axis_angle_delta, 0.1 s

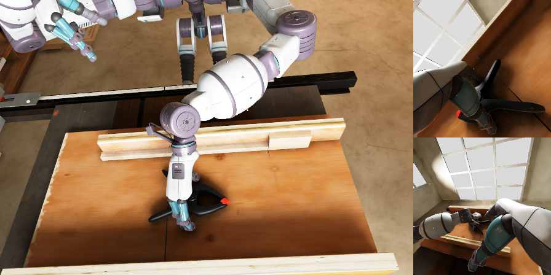R 666 -211 390, 0 64 -77, 100 0 0, 85, tips 21 -14 152, 22 129 153, 9 54 93. L 963 -17 40, 3 18 -98, -98 18 0, 119, tips 21 14 152, 30 -130 153, 6 -130 155. Camera 1292 92 814, -57 -6 -82, 2 100 -9

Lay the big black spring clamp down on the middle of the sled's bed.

right position: 0.0 0.0 0.0; gripper: 8.6; thumb: 0.0 0.0 0.0; index: 0.0 0.0 0.0; middle: 0.0 0.0 -0.1
left position: -0.1 0.0 2.1; thumb: 0.0 0.0 0.0; index: 0.0 0.0 0.0; middle: 0.0 0.0 0.0
